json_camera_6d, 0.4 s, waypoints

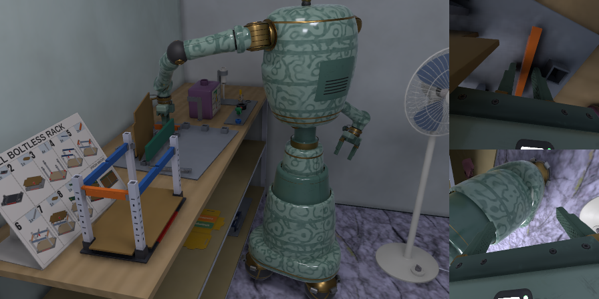R 625 30 2202, -41 90 14, 76 25 60, 110. L -281 -111 2007, 1 91 42, 19 -42 89, 29. Base. Camera 1566, -2 -91 -42
{"right": {"position": [0.625, 0.030, 2.202], "rotation": [-0.507, -0.355, 0.786, 0.758, 0.250, 0.602], "gripper": 0.110}, "left": {"position": [-0.281, -0.111, 2.007], "rotation": [-0.981, -0.071, 0.182, 0.194, -0.416, 0.888], "gripper": 0.029}, "base": [0.000, 0.000, 0.000]}

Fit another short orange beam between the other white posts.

{"right": {"position": [0.625, 0.030, 2.202], "rotation": [-0.507, -0.355, 0.786, 0.758, 0.250, 0.602], "gripper": 0.110}, "left": {"position": [-0.281, -0.111, 2.007], "rotation": [-0.981, -0.071, 0.181, 0.194, -0.416, 0.888], "gripper": 0.000}, "base": [0.000, 0.000, 0.000]}
